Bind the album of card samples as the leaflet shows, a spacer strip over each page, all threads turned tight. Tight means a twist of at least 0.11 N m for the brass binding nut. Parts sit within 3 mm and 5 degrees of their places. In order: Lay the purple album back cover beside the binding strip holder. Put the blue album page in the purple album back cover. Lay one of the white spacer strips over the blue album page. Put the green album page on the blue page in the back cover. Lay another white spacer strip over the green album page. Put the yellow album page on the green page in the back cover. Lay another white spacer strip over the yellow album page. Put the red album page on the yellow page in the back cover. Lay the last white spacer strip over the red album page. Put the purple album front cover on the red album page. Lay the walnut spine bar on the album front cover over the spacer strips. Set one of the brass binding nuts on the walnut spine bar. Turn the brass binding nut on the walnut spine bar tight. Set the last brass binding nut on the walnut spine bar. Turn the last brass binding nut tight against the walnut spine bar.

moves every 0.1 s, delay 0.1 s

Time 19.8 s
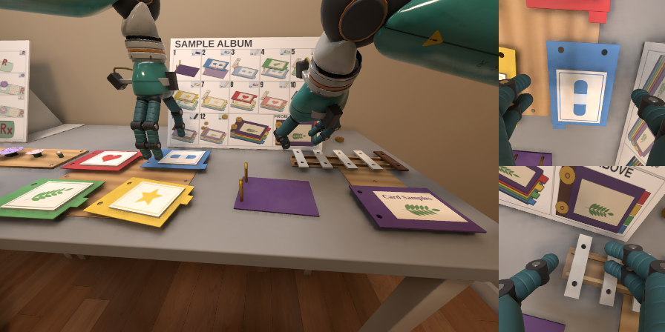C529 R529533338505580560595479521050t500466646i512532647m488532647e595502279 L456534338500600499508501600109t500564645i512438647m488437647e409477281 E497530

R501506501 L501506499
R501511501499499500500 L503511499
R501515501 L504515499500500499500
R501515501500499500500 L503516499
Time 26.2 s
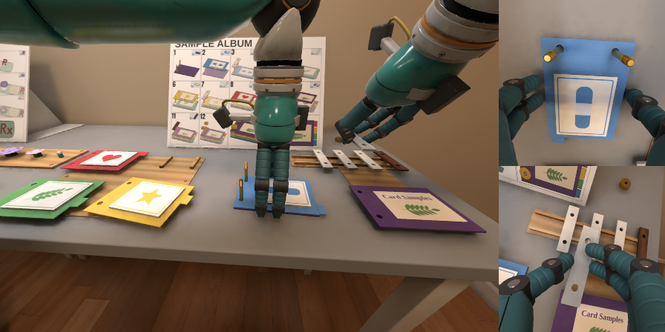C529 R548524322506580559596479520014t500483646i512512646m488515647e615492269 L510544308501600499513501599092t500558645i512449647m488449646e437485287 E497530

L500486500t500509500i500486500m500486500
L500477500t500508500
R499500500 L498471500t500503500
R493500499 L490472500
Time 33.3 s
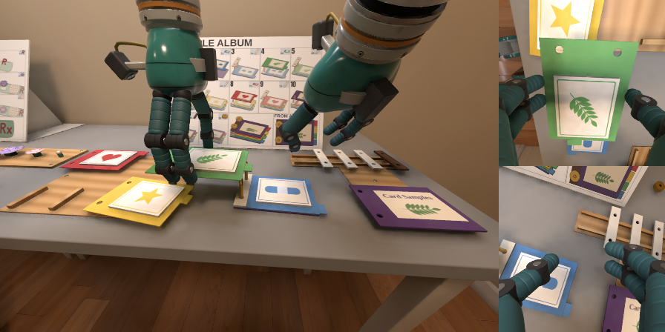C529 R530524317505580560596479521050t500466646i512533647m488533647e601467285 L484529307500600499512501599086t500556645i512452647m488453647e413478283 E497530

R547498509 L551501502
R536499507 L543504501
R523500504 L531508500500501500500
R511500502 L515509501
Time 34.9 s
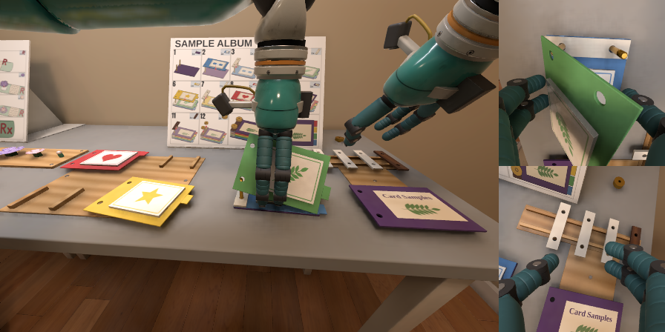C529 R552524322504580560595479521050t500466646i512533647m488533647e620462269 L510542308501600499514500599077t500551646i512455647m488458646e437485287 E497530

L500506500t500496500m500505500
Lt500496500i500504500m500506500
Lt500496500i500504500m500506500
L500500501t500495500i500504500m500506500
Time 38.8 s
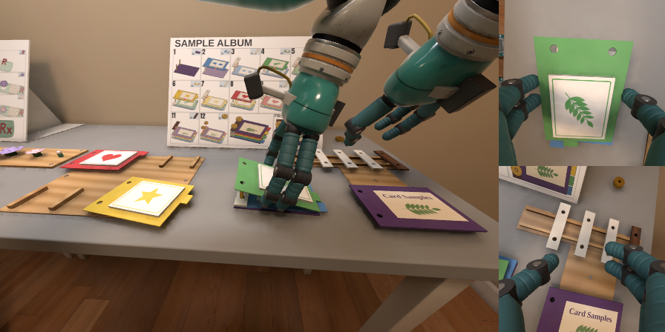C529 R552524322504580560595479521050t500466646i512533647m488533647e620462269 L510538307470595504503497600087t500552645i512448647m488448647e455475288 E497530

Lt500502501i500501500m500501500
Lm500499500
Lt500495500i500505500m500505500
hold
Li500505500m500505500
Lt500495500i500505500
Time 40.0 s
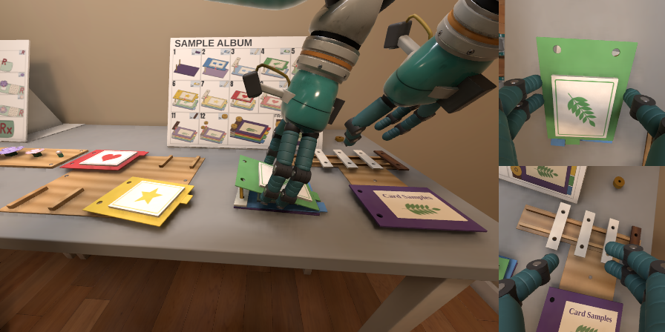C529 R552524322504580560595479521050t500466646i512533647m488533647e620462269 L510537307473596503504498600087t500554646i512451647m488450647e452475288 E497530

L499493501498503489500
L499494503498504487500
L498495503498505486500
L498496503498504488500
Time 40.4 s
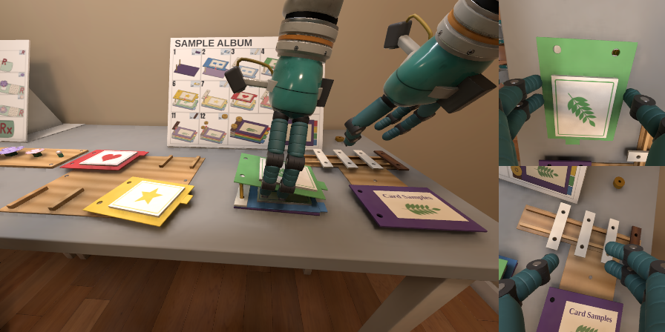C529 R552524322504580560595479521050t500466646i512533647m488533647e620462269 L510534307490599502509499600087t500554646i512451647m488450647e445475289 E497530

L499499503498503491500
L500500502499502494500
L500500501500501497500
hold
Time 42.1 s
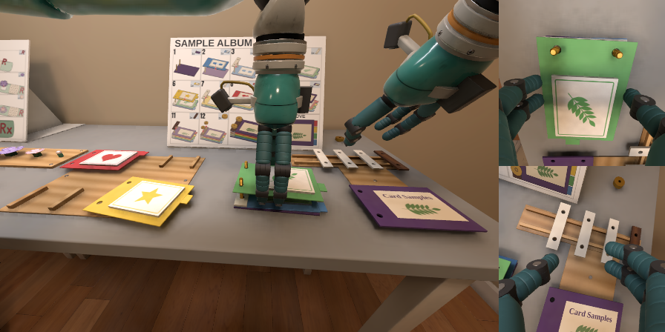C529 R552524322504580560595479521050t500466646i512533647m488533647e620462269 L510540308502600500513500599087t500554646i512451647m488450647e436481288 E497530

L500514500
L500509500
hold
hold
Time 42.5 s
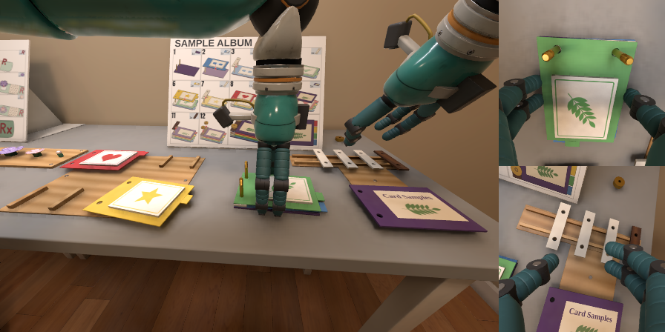C529 R552524322504580560595479521050t500466646i512533647m488533647e620462269 L510544308502600500514500599087t500554645i512451646m488450647e437483287 E497530

hold
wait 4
R495502508 L500500500t500497500i500503500m500502500
R489505518 Lt500499500i500501500m500501500
R483509528 Lt500501500i500499500m500499500
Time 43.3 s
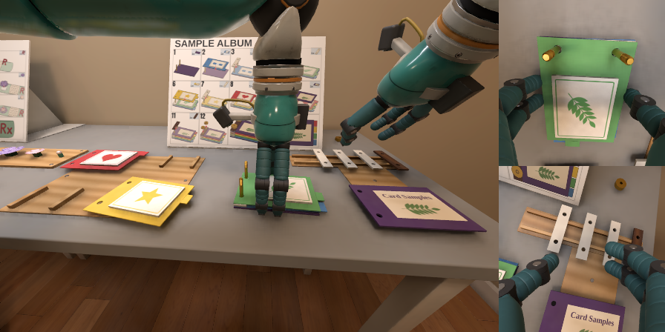C529 R551524324504580560595479521050t500466646i512533647m488533647e620462270 L510543308502600500513500599087t500555645i512451646m488450647e436483287 E497530

R479515533 L500499500t500502500i500497500m500497500
R482524528 Lt500504500i500496500m500496500
R488529519501500500500 L500498501t500506500i500492500m500493500
R494524509 L500493500t500510500i500486500m500486500
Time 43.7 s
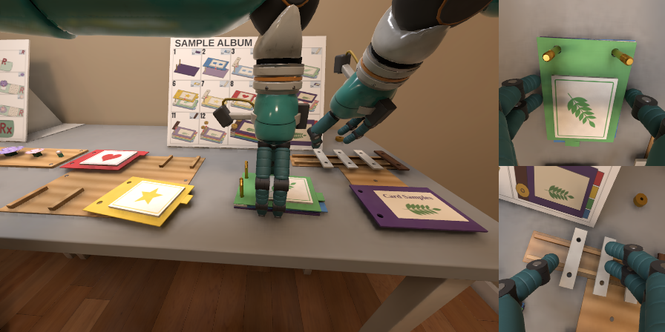C530 R547534330505580559595479521050t500466646i512533647m488533647e614470272 L513545302502600500514500599093t500558645i512448647m488447647e440485282 E497530

R498513503 L500487500
R500506500 L500478500t500506500
L499473499
R500500500 L492474499500501500500e492483502
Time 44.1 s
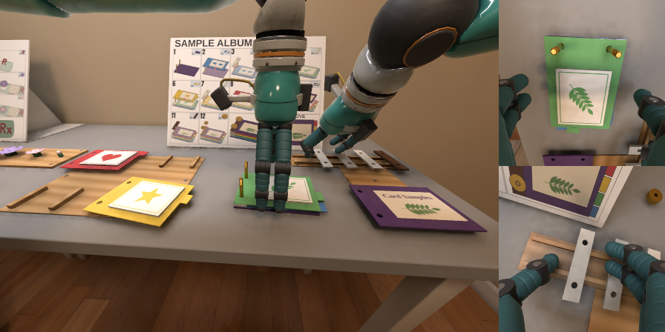C529 R542538338504580560595479521050t500466646i512533647m488533647e608474280 L510534308502600500513500599116t500567645i512435647m488435647e436478288 E497530

L483479498
L469488497499502501500
L457496497499503501500
L452500496500503500500
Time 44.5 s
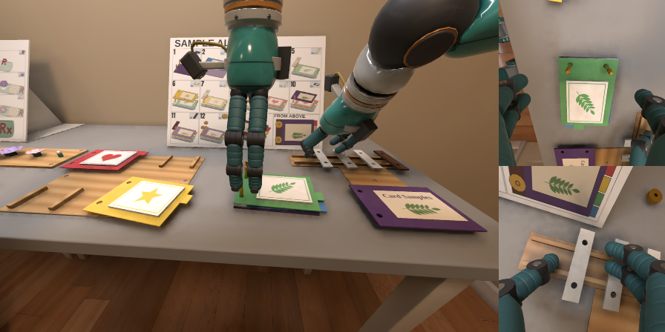C529 R542538338504580560595479521050t500466646i512533647m488533647e608474280 L497528307501600500516500599116t500568645i512435647m488435647e424475287 E497530

L451500495500502500500
L451500495499502501500
L452502496499503501500
L453509496500503501500
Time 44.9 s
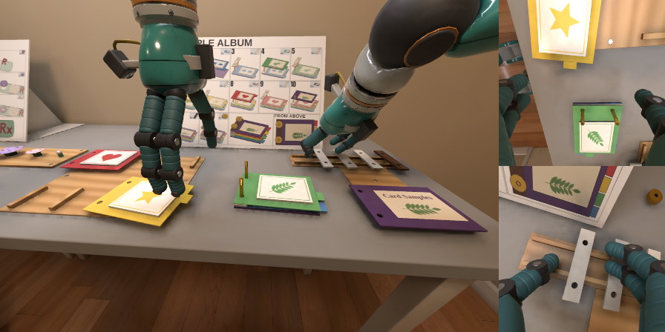C529 R542538338504580560595479521050t500466646i512533647m488533647e608474280 L478528305501600499519500598116t500568645i512435647m488435647e409475282 E497530

L456515496500502501500e465500478
L463520496499502501500
L471521497
L482518498
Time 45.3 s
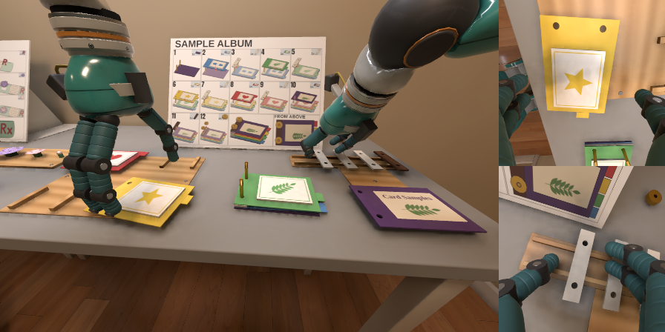C529 R542538338504580560595479521050t500466646i512533647m488533647e608474280 L459537303500600499523501597116t500568645i512435647m488435647e392477271 E497530

L493510500
L498505500
hold
hold
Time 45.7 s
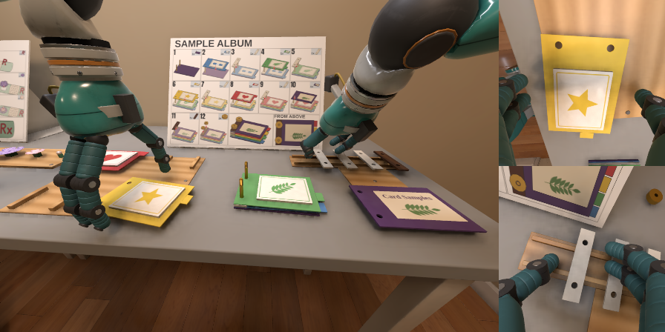C529 R542538338504580560595479521050t500466646i512533647m488533647e608474280 L457540303500600499523501597116t500568645i512435647m488435647e390478269 E497530

hold
R500506500t500509500i500491500m500491500 L500506500t500490500i500508500m500508500
R500510500500499499500t500513500i500488500m500487500 L499512500500500499500t500487500i500512500m500511500
R500509500t500513500i500488500m500487500 L499510500i500512500m500511500
R500503501t500513500i500488500m500487500 L499504501t500493500i500512500m500511500
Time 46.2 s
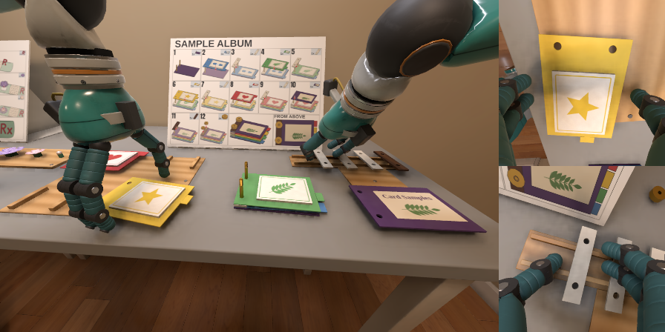C529 R542541338504580560595478522032t500475646i512525647m488524647e608475280 L457543303501600498523501597098t500558646i512443647m488443647e390479269 E497530

Rt500503499i500498499m500498499 Lt500495500i500512500m500511500
Rt500506498i500496499m500495499 Lt500495500i500505500m500510500
Rt500505498i500496499m500496499 Lt500504500i500501500m500499500
Rt500504499 Lt500501501i500502500m500501500
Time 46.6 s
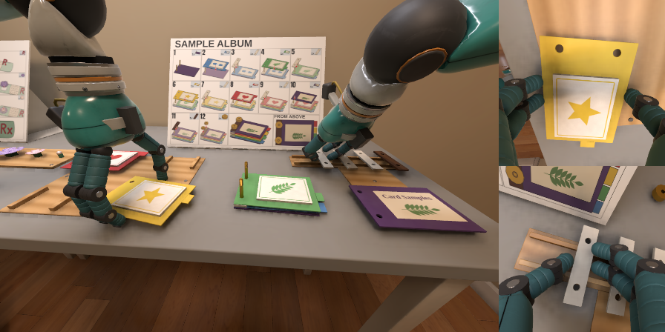C529 R542541338504580560595478522019t500483645i512518646m488518646e608476280 L457543303501600499523501597087t500555645i512451647m488451647e390480269 E497530

Lt500499501i500503500
Ri500499500 Lt500494501i500507500m500506500
Lt500494500m500506500
Rt500502500 Lt500493500
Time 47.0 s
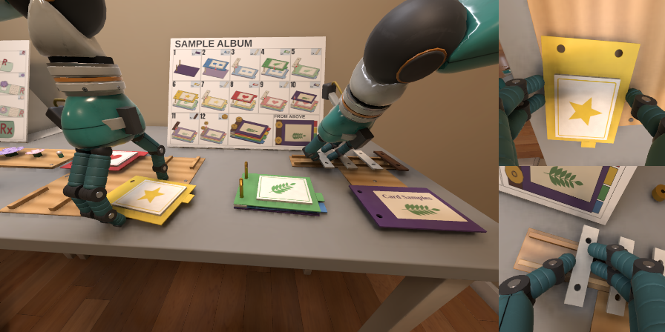C529 R542541338504580560595478522014t500485645i512514646m488517647e608476280 L457543303501600499523501597087t500557646i512453647m488453647e390480269 E497530

R500499500
R500495500
R498489499
R492480496e496487504
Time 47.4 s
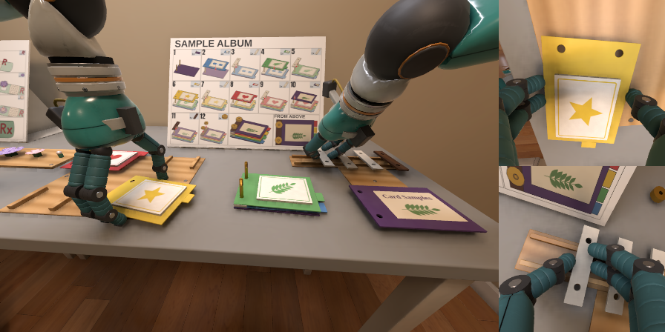C529 R542539338504580560595478522014t500485645i512514646m488517647e608474280 L457543303501600499523501597087t500556645i512453647m488453647e390480269 E497530

R485474491500501500500
R475473485
R466478480499502499500
R460487477
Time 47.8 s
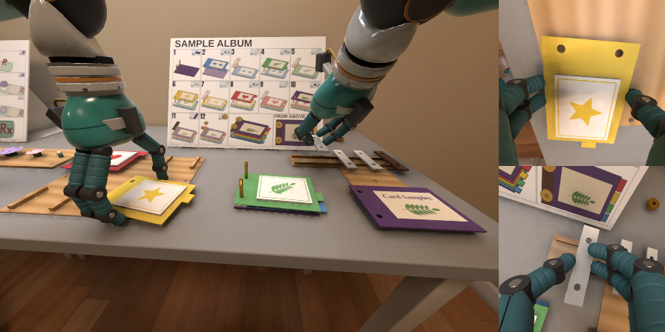C529 R531528332506580560595478520014t500485645i512514646m488517647e600470285 L457543303501600499523501597087t500556645i512453647m488453647e390480269 E497530

R457496475500502499500
R456500474
R456501474500502500500
R457502474
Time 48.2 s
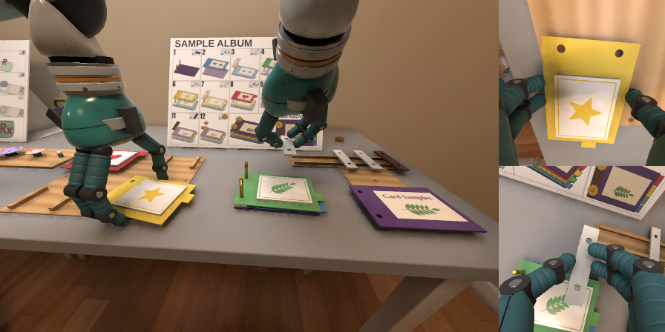C529 R512527320508580560596477518014t500485645i512514646m488517647e581473293 L457543303501600499523501597087t500556645i512453647m488453647e390480269 E497530

R458502475500502499500e450498510
R467505480e457490507
R478508487e471496503
R489510493e487504501
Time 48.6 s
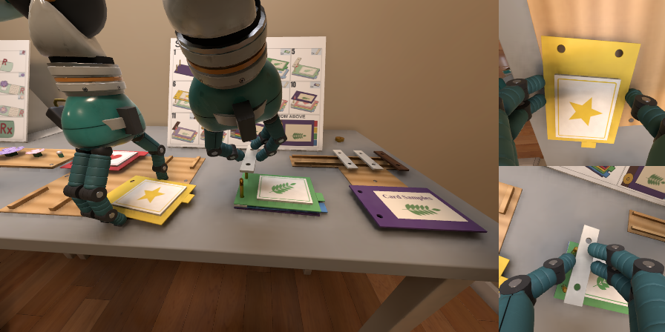C530 R501531306510580559596476516014t500485645i512514646m488517647e567474290 L460545297501600499523501597087t500556645i512453647m488453647e393481263 E497530

R497508498
hold
hold
hold
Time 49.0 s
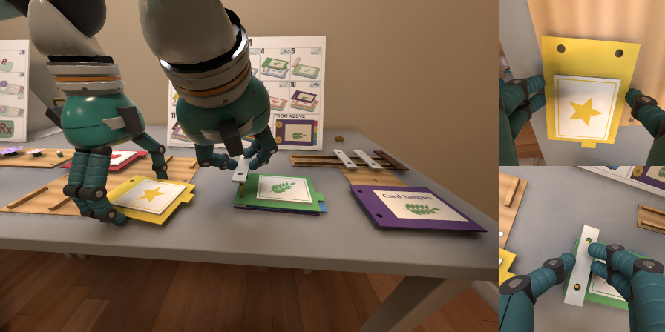C529 R497531311510580559596476516014t500485645i512514646m488517647e562473296 L457543303501600499523501597087t500556645i512453647m488453647e390479269 E497530

R500503500
R500507500
R500510500
R500512500
R500513500
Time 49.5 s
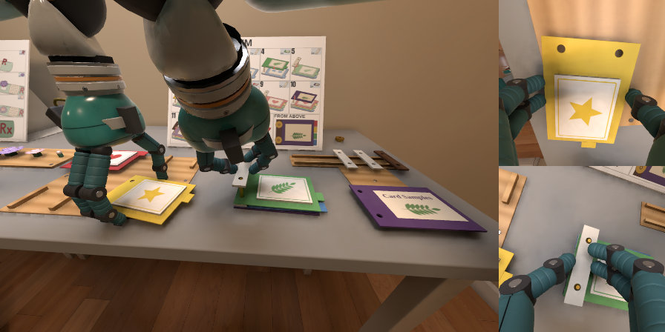C529 R497534311510580559596476516014t500485645i512514646m488517647e562475295 L457543303501600499523501597087t500556645i512453647m488453647e390479269 E497530

R500512500
R500507500
hold
hold
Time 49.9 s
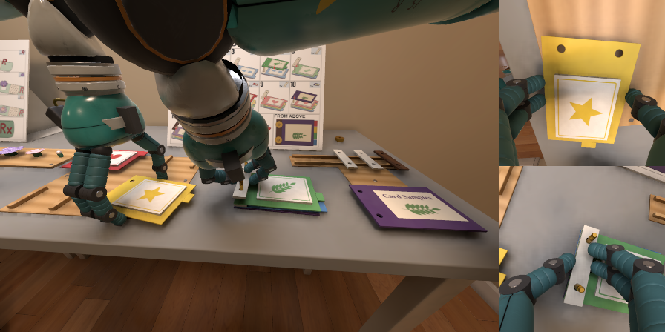C529 R497539311510580559596476516014t500485645i512514646m488517647e562477295 L457543303501600499523501597087t500556645i512453647m488453647e390479269 E497530

hold
R500499500t500501500m500499500
Rt500499500i500501500m500501500
R500498500t500498500i500503500m500502500
R500493500t500496500i500504500m500504500
R501486500t500495500i500505500m500505500 L500499500
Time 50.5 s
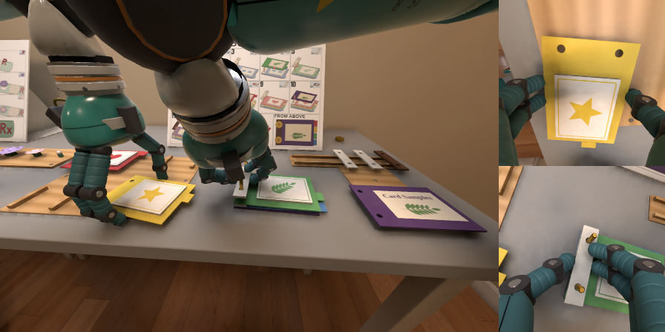C529 R497538311510580559596476516016t500483645i512515646m488518647e562477295 L457543303501600499523501597087t500556645i512453647m488453647e390479269 E497530

R502477501t500488500i500512501m500511500 L500494500
R505472503500499500500t500485500i500515501m500513500e506474502 L502488500
R517477508e518469500 L508481500
R530487514e534478497 L514477501500499500500
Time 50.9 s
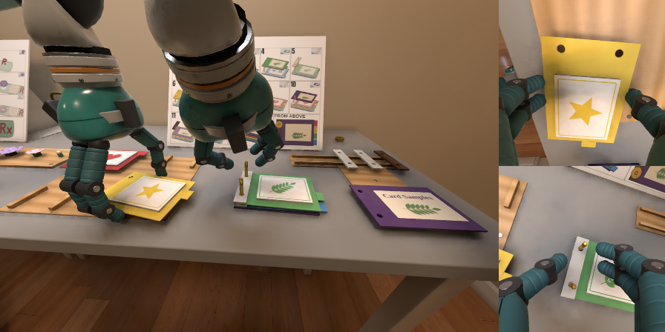C529 R499527312509580560596477517042t500470646i512528647m488529647e566467296 L457540303501600499523501597087t500556645i512453647m488453647e390477270 E497530

R541495519500499501500e546488492 L522476502
R547500521 L527479503500498500500
R548500522 L531485503500497500500
R548500522500499500500e552500480 L533492503
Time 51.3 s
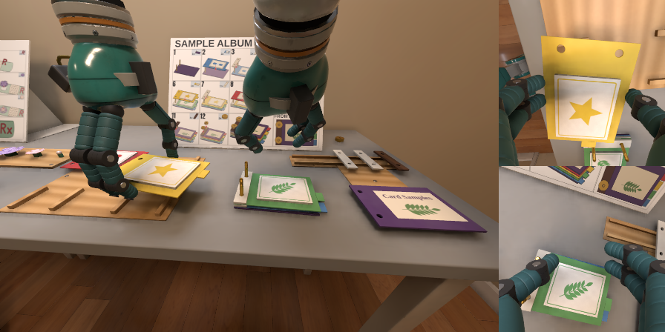C529 R517525320508580560596477518050t500466645i512532647m488533647e588463291 L467530304501600499520501598087t500556645i512453647m488453647e399474276 E497530

R548501522500498501500 L535497502500498500500
R548503522 L536500503501497500500
R546509521500499501500 L536502503500497500500
R543517519 L536501503500498500500
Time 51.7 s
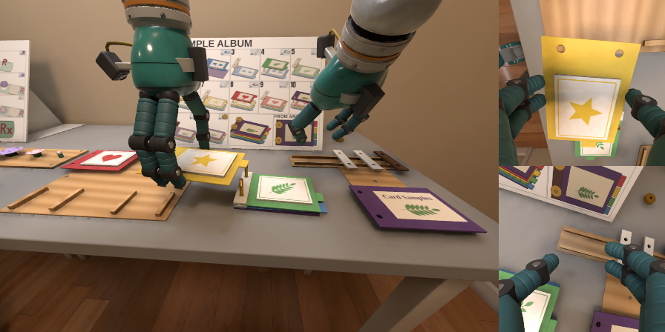C529 R536526329506580560596478520050t500466645i512532647m488533647e604463283 L481529305501600499517501598087t500556645i512453647m488453647e409475281 E497530

R538522517500499500500 L536500503501498500500
R531523514 L536501503501498500500
R519518509 L536501503500498500500
R508512503 L535501503500497500500
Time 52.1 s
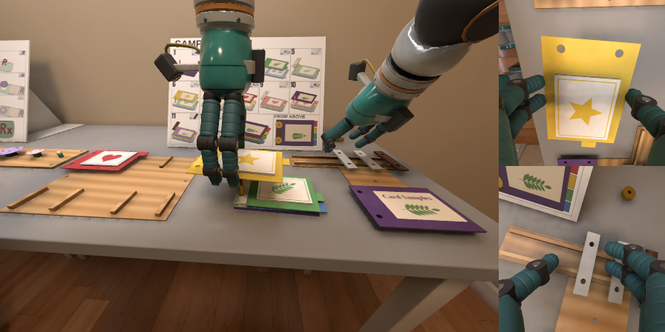C529 R552535337505580560595479521050t500466645i512532647m488533647e615465274 L497529306500600500514500599087t500556645i512453647m488453647e424476286 E497530

R502505501 L528504502
L520509501
L510509501
L503508500
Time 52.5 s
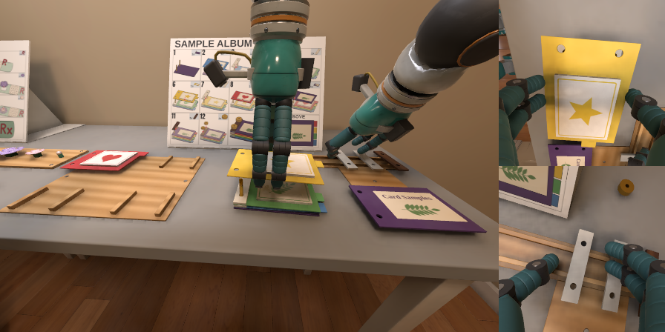C529 R554538338505580560595479521050t500466645i512532647m488533647e616467274 L510532307500600500511500599087t500556645i512453647m488453647e437477288 E497530

L500505500
hold
R500500500
hold
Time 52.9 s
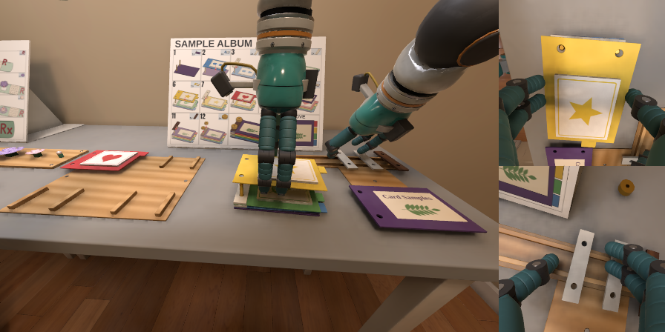C529 R554538338505580560595479521050t500466645i512532647m488533647e616467274 L510534307500600500512500599087t500556645i512453647m488453647e437478288 E497530

R500501500t500504500i500496500m500495499
R500506500500499500500t500512500i500488500m500487499 L500501500500499500500
R500511499t500512500i500488500 L500502500
R500509499500499500500t500512500i500488500m500488500 L500504500
Rt500512500i500488500m500488500 L500505500
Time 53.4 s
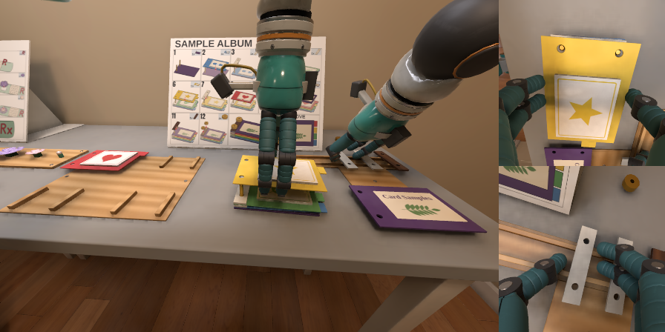C529 R554541337504580560595479522026t500478645i512521647m488521646e616468274 L510535307500600500511500599087t500556645i512453647m488453647e437478288 E497530

R500501500t500503499i500497499m500498499 L500507500
Rt500505499i500496499m500497499 L500508500
Rt500504499i500497499m500497499 L500511500
L500513500e500503500
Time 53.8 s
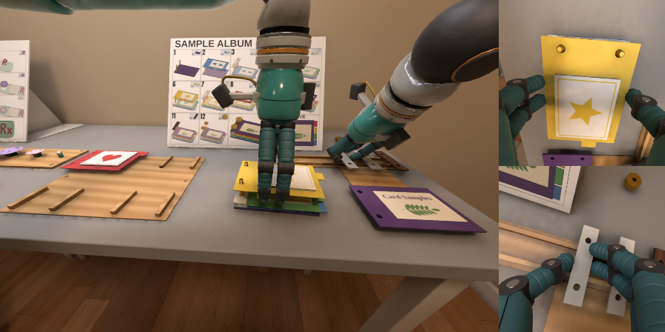C529 R554541337504580560595479522016t500483645i512516646m488517646e616469274 L510538307500600500511500599087t500556645i512453647m488453647e437480288 E497530

Re499497501 L500512500
Rm500496499 L499509500
Ri500499500m500495499
L500502500
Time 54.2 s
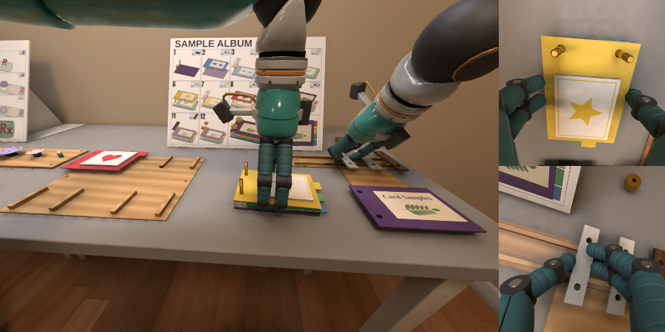C529 R554541337504580560595479522013t500485645i512513646m488517646e615468274 L510542307500600500511500599087t500556645i512453647m488453647e437482287 E497530

Rt500503499i500499500
hold
Ri500499500 Lt500495501i500504500m500503500
L500500500t500498500i500501500m500501500
L500499500t500501500i500499500m500499500
Lt500502500i500498500m500498500
R500499500 Lt500503500i500496500m500496500
R500495500 Lt500504500i500495500m500495500
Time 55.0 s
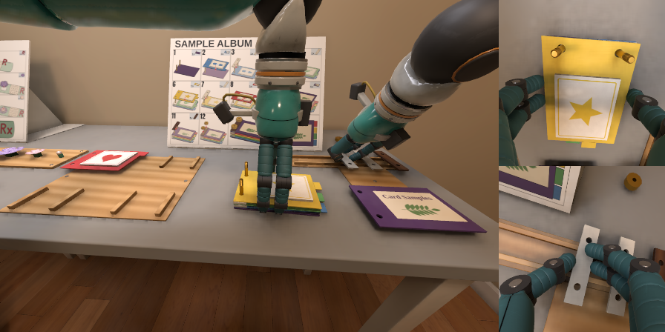C529 R554541337504580560595479522012t500485645i512511646m488516647e615468274 L510542307500600500511500599089t500558645i512452646m488451647e437481287 E497530

R499489500 L500498500t500509500i500486500m500487500
R493482497 L500492500t500509500i500484500m500485500
R486477494 L500486500
R479477491 L499477501
